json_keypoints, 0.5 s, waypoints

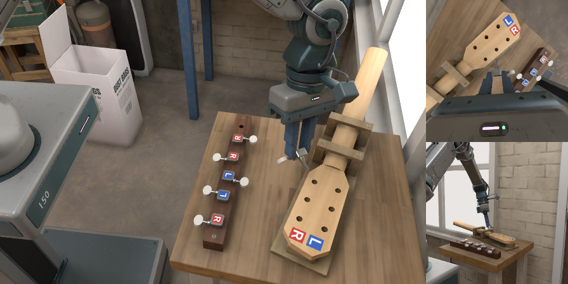R 625 44 126, 2 -24 -97, -83 -55 12, 21. Camera 541 -380 588, -11 67 -73, 99 13 -3
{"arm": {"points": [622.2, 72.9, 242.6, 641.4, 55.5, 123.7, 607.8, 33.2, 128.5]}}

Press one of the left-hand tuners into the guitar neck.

{"arm": {"points": [652.5, 18.7, 245.1, 647.9, 16.8, 124.8, 645.1, -2.9, 126.9]}}
